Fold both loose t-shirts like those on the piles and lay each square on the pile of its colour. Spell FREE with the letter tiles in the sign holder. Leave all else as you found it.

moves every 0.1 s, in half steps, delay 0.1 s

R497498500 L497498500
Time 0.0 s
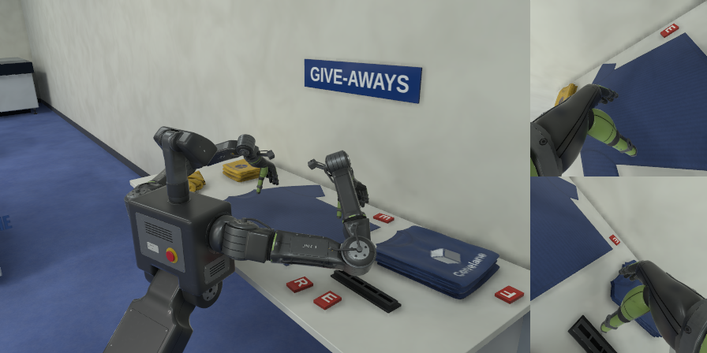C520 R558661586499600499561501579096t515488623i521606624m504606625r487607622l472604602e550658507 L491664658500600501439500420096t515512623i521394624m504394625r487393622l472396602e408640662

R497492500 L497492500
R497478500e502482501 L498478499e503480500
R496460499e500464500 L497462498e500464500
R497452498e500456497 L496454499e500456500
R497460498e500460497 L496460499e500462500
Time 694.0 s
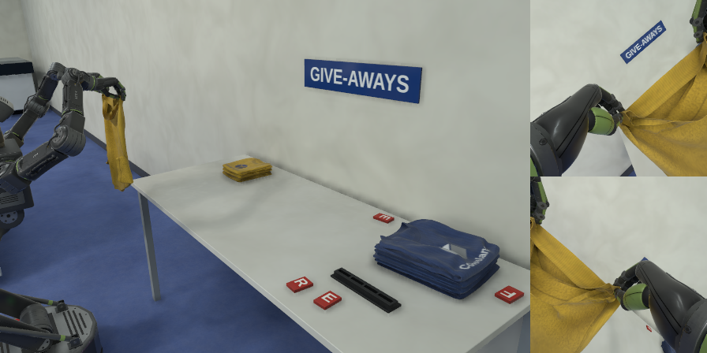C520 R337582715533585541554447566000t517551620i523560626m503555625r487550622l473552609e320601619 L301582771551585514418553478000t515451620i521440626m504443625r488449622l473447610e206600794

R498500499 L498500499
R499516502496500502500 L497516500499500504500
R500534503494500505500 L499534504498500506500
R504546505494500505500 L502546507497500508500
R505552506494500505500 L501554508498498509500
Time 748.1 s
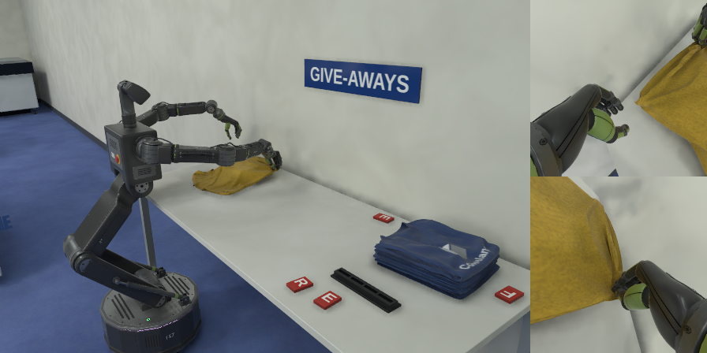C520 R500701816529595515507482598000t514555618i521555625m502556626r488550621l472551610e444650723 L441668880505600502405505468030t515475625i521431626m504431626r487430621l472428609e340625870

L441460439494500515500t500501500i500499500r500499500l500499500
L435462433494502515500e473466503
L432462430495502516500t500501500m500499500r500499500l500499500
L433464429494500518500
R498498499 L438470432493500517500t500501500i500499500r500499500l500499500
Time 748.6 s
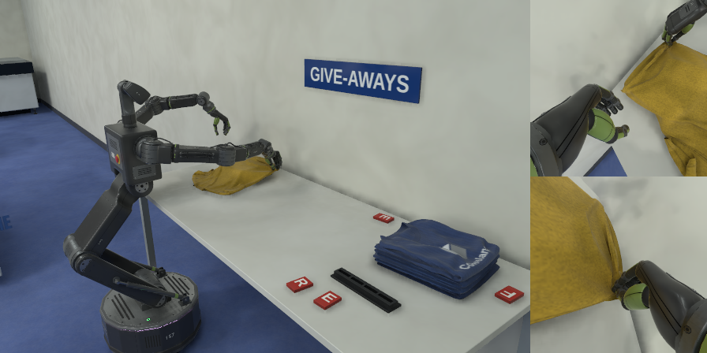C520 R500701816529595515507482598000t514555618i521555625m502556626r488550621l472551610e444650723 L425657864490600497406490468032t515476625i521430626m504430626r487429621l472427609e331616871

L449476445493500517500t500501500
L461482459494500515500
L479488475497500510500
hold
hold
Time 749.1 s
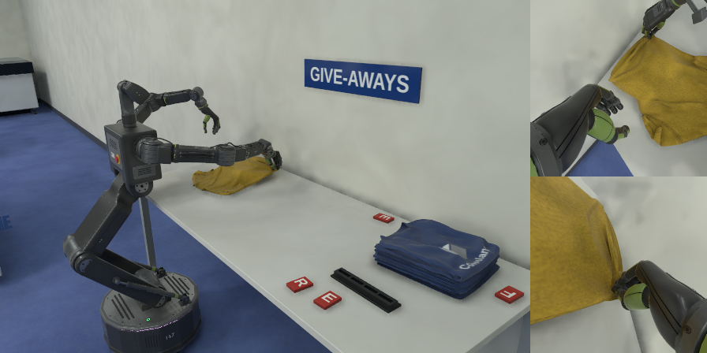C520 R500701816529595515507482598000t514555618i521555625m502556626r488550621l472551610e444650724 L412652851478597493408477468033t515477625i521429626m504429626r487428622l472427609e329612871

hold
L491518488500508497500e491508506
L483540475500516493500e481518513
L476556468502520491500e475528517
L473564463502520491500e475532517
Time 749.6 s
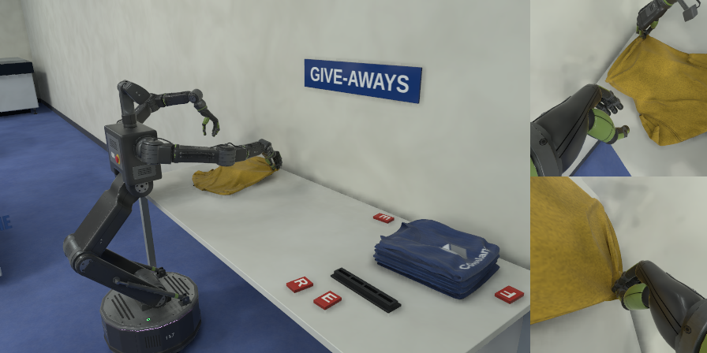C520 R500702816529595515507482598000t514555618i521555625m502556626r488550621l472551610e444650723 L411656848479598494406478474033t515477625i521429626m504429626r487428622l472427609e327614872

L470574460499518492500e478536516
L471576459499518492500
L471578459502518491500
L472576460502518491500
L474570464502518491500
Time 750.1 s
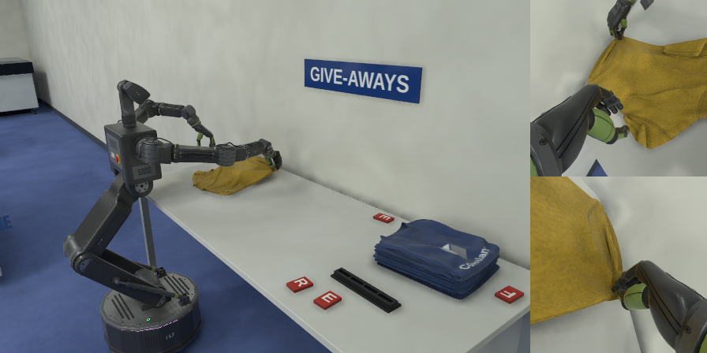C520 R500701816529595515507482598000t514555618i521555625m502556626r488550621l472551610e444650724 L404676838486599498401486491034t515477625i521429626m504429626r487428622l472427609e321623876

L478566469500518493500
L482562474499514492500e491532506
L485558477499510492500
L485554479499508492500
L489550482499508492500
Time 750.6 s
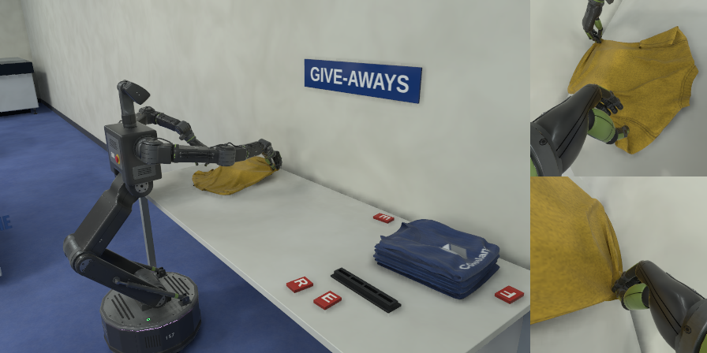C520 R500702816529595515507482598000t514555618i521555625m502556626r488550621l472551610e444650724 L399695831494600500400494505034t515477625i521429626m504429626r487428622l472427609e318633878

L491544486499506492500
L493538490500506493500
L495532494
L497526498
L498522499
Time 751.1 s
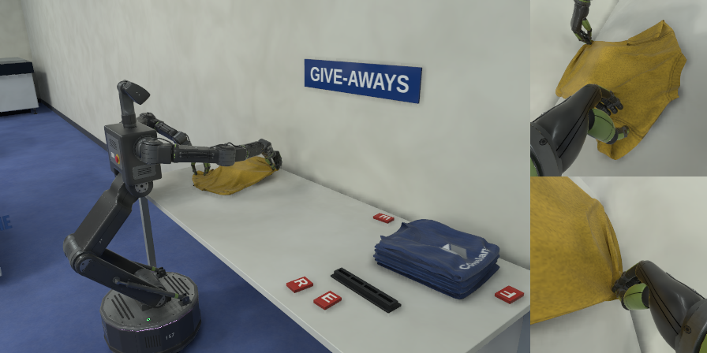C520 R500701816529595515507482598000t514555618i521555625m502556626r488550621l472551610e444650724 L398707827500600500401500511034t515477625i521429626m504429626r487428622l472427609e317641879

L500520500
L500514500
L498508499
L494504501498502499500m500499500
L491502506500504500500m500499500e492494501
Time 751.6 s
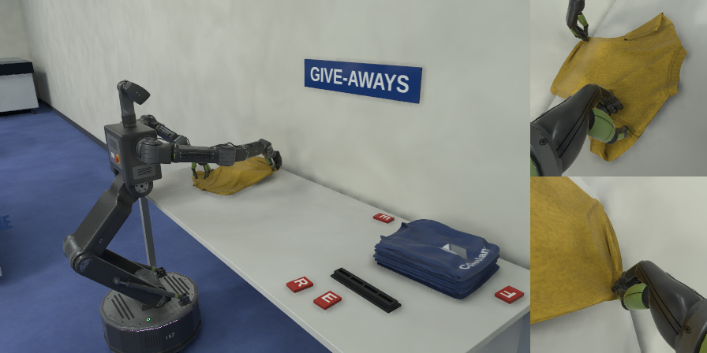C520 R500701816529595515507482598000t514555618i521555625m502556626r488550621l472551610e444650724 L398711828500600500401500511033t515478625i521429626m504430625r487428622l472427609e317644878

L486502512500506500500e483490503
L483502517t500501500
L480502520500504500500
L479502519500506500500t500502500
L482502514
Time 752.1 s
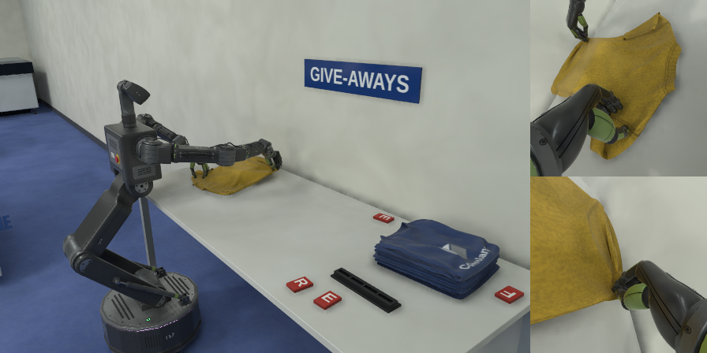C520 R500701816529595515507482598000t514555618i521555625m502556626r488550621l472551610e444650724 L395711831501600500401501515033t515476624i521428626m504428625r487428622l472427609e312642879

L487500511502504501500
L494492505t499503500
L496482502i499501499
L497466500t500501500
L498456499t500499500
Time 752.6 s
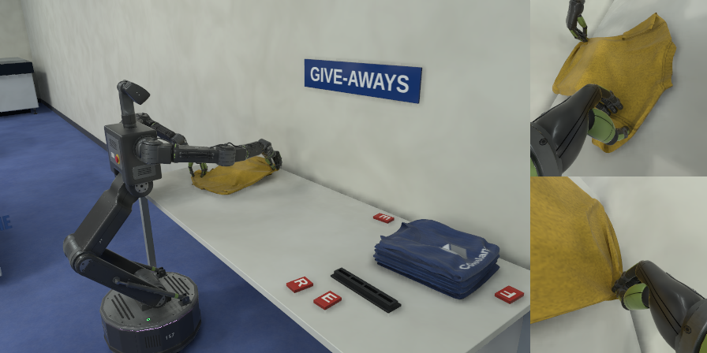C520 R500702816529595515507482598000t514555618i521555625m502556626r488550621l472551610e444650724 L392710833500600500402500518035t515479624i521429625m504428625r487428622l472427609e308641879

L506448492501502506500i501499501
L512444484502506511500
L522436474502506511500e548452493
L529430467503506510500
L536426462505506511500
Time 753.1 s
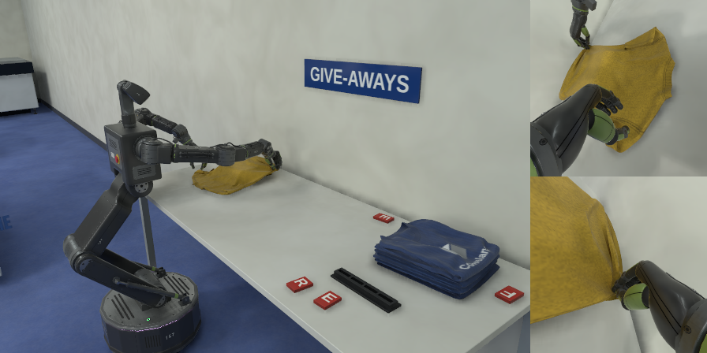C520 R500702816529595515507482598000t514555618i521555625m502556626r488550621l472551610e444650724 L395696831495600501402495521035t515478624i521428626m504428625r487428622l472427609e313632879

L538424458503506512500
L536428457502506511500
L534436460503506510500
L528448469503504510500
L522460477503504510500e543470475
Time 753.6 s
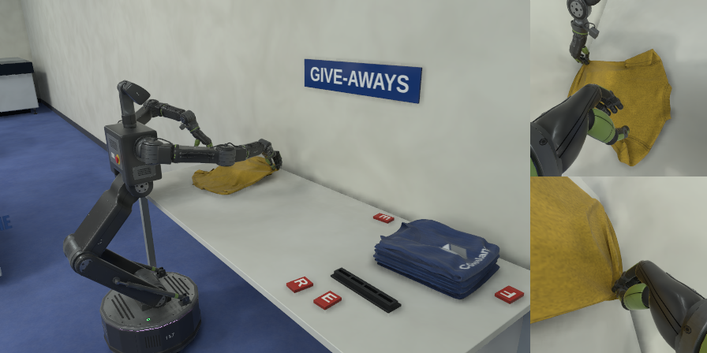C520 R500702816529595515507482598000t514555618i521555625m502556626r488550621l472551610e444650724 L405677820485599504405484526035t515478624i521428626m504428625r487428622l472427609e330620873

L512478487502504507500
hold
L497498500
hold
hold
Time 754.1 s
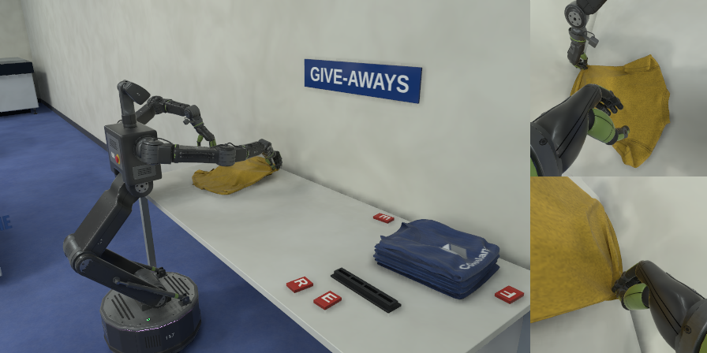C520 R500702816529595515507482598000t514555618i521555625m502556626r488550621l472551610e444650723 L408672817480598506406479528035t515478624i521428626m504428625r487428622l472427609e336616869

hold
L513508479498504499500
L528518459498508496500
L541524444498510496500
L547526436498512496500e566510464
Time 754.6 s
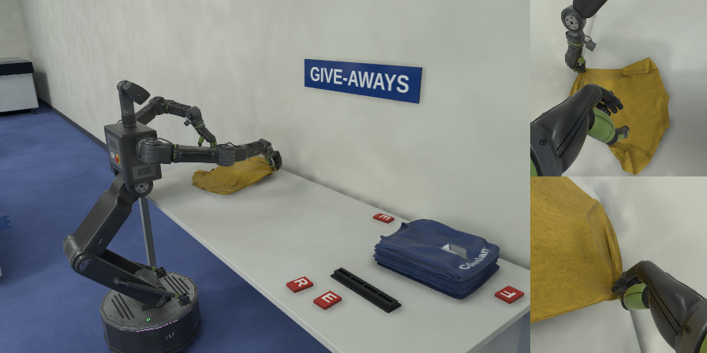C520 R500701816529595515507482598000t514555618i521555625m502556626r488550621l472551610e444650724 L411674813481598506407480531035t515478624i521428626m504428625r487428622l472427609e340617868

L552530429498512496500
L554532426499510494500
L553536427498510496500
L551536431498512496500
L546534437499512494500e555528449
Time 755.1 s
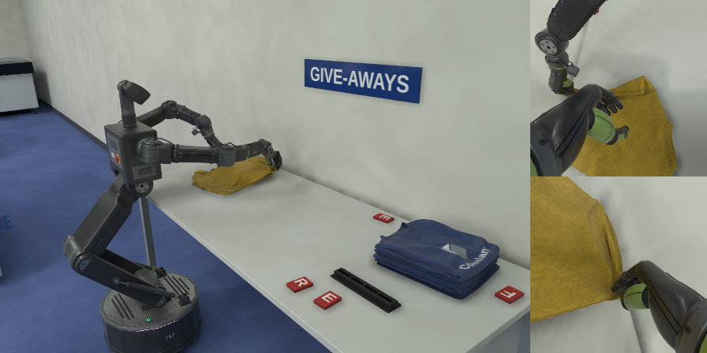C520 R500702816529595515507482598000t514555618i521555625m502556626r488550621l472551610e444650724 L426683795484599507410483540035t515478624i521428626m504428625r487428622l472427609e359622856

L540534445499510494500e544524453
L534534450496510495500e538528458
L530532455496510495500
L528532461498508496500
L527536463498508496500
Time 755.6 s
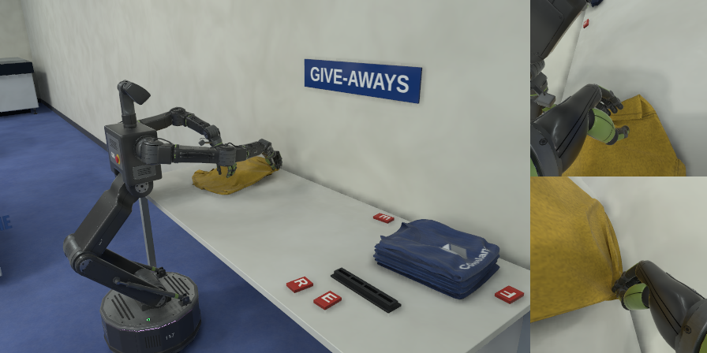C520 R500701816529595515507482598000t514555618i521555625m502556626r488550621l472551610e444650723 L437693780488599506414487550035t515478624i521428626m504428625r487428622l472427609e371629844

L525536466498510496500e524546468
L521532471498510496500e518554476
L515530479498508493500e510556483
Re500500503 L507530488498508496500e505556489
L503522492e500544493
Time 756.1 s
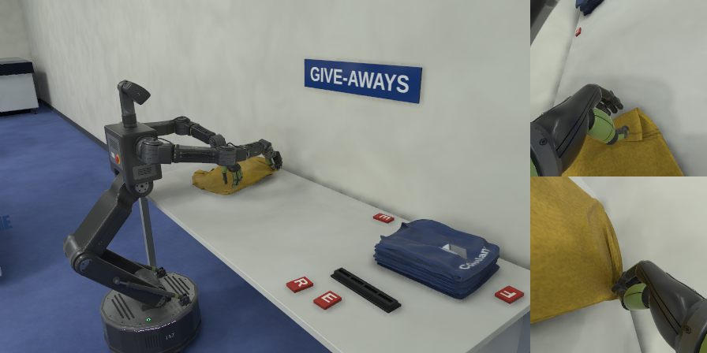C520 R500702816529595515507482598000t514555618i521555625m502556626r488550621l472551610e444651723 L444703772492599506419490557035t515478624i521428626m504428625r487428622l472427609e376641836

L500522497500502497500e498534496
L496526499e496534499
L497522500e497530498
L497518500e497526498
L497512500e497522498
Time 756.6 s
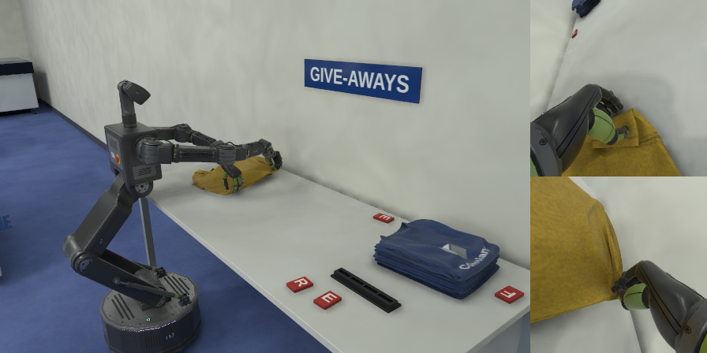C520 R500702816529595515507482598000t514555618i521555625m502556626r488550621l472551610e444649724 L445710771493600505420491559035t515478624i521428626m504428625r487428622l472427609e375651835

hold
hold
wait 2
Li499500499
Li499502499r500503500l500503500
L496500502t500494499i500504499m500502499r500507500l500506500
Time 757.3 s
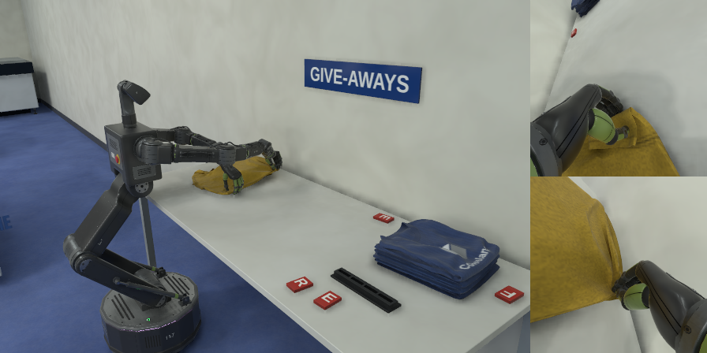C520 R500702816529595515507482598000t514555618i521555625m502556626r488550621l472551610e444649724 L445711770493600505420491559034t515478624i521429625m504429625r487428622l472427609e375653835

L496500502500500503500t501486497i500508499m500504499r500506500
L495500504502500504500t503473492i500514497m500507498
Lt504464484i499520494m500511497r500502500l501502500
L496498502503500502500t504470485i499518494m500511497r500503500l501503500
Lt503480490m500508498r500504500l500505500
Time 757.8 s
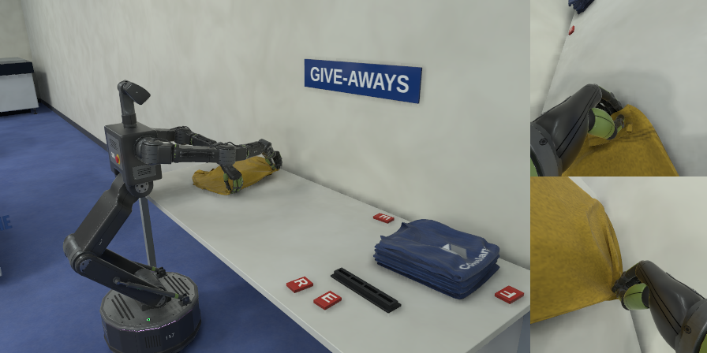C520 R500702816529595515507482598000t514555618i521555625m502556626r488550621l472551610e444649724 L444712771491599506420489559001t516454618i521440623m504438623r487435622l472433609e375653835

L494496501502500504500t503485493i500515495m500506499r500505500l500505500
Lt502486494r500505500l500505500
L496498502502500501500t502487495m501506499r500504500l500504500
L496498502502500501500t502485494i499516495m501507499r500503500l500503500
L496500502502500501500t502485493m500507498r500502500
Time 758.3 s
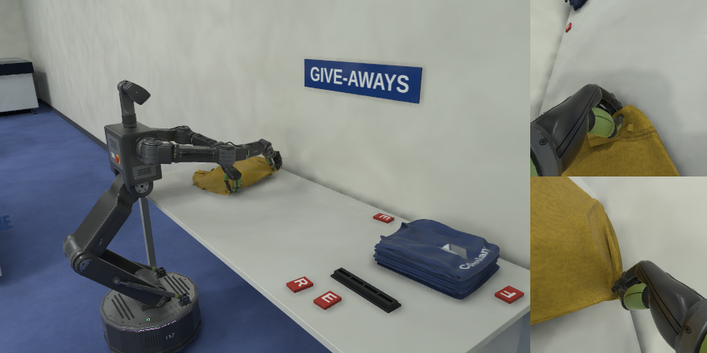C520 R500702816529595515507482598000t514555618i521555625m502556626r488550621l472551610e444649724 L444711771489599508420486559000t517454619i521439625m504440624r487442622l472441609e376653834

L496500502502500501500t502480489i499520492m500509496r500503500l500502500
L496502502503500502500t503477487i499522491m500510496r500503500l500502500
Lt503474484i498523490m501511495l500502500
L494502501500500503500t503471482i495524489m501510495
Lt504471482i494524489m501509496r500502500l500502500
